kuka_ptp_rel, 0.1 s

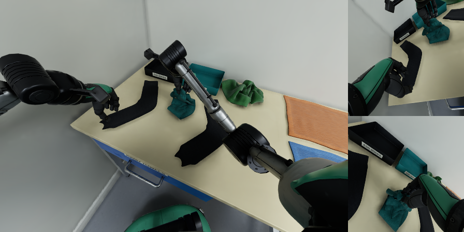R joints 52 15 -30 97 -3 -113 62, 588 -181 894, 0 -1 -100, 72 -70 0, 0, tips 15 38 125, 22 53 126, 3 50 127, -13 47 122, -28 49 109. L joints 67 50 -54 126 53 -80 40, 478 96 926, 2 1 -100, -90 43 -1, 30, tips 15 -24 124, 21 -70 125, 4 -69 125, -12 -70 121, -28 -72 109. Torso joints 204. Base. Head -15 40. Camera 156 -22 1248, 62 -20 -76, -26 -97 4

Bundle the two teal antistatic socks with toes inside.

R: PTP_REL {A1 -2.50, A2 -4.71, A3 3.52, A4 0.47, A5 -7.00, A6 -0.28, A7 -3.52}
L: PTP_REL {A1 -0.08, A2 0.06, A3 -0.02, A4 0.01, A5 -0.03, A6 0.08, A7 -0.01}
L: GRIP(29.9)
